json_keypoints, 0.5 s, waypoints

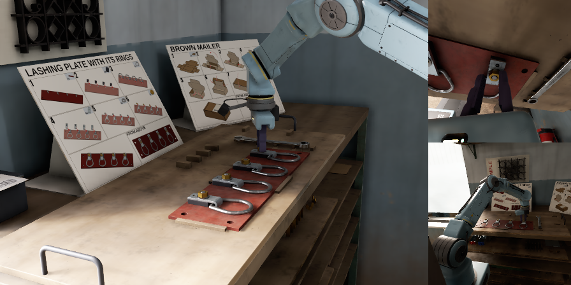R 638 -273 869, -1 -1 -100, 47 -89 1, 25. Base. Camera 256 816 1187, 41 -87 -26, -91 -42 -2
{"arm": {"points": [639.1, -272.1, 989.1, 627.9, -253.2, 869.0, 648.9, -293.2, 869.2]}, "base": [0.0, 0.0, 0.000]}

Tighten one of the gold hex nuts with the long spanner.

{"arm": {"points": [643.0, -280.7, 1008.3, 611.7, -267.6, 888.5, 665.6, -306.0, 888.5]}, "base": [0.1, 0.0, 0.000]}
